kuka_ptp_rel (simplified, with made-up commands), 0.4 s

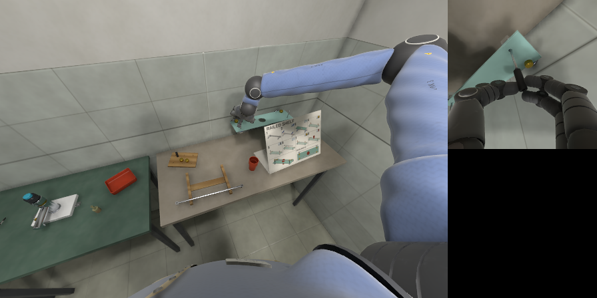R joints 101 41 -114 112 -60 -43 100, 892 -232 240, 71 -10 -70, 45 83 33, 5, tips 0 -17 159, 15 12 160, -15 9 159. Torso joints 795. Base. Camera 137 -17 790, 67 -9 -74, -14 -99 0

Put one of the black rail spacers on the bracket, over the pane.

PTP_REL {A1 -0.28, A2 -0.02, A3 -0.05, A4 -0.05, A5 0.22, A6 -0.24, A7 -0.11}
GRIP(0.8)
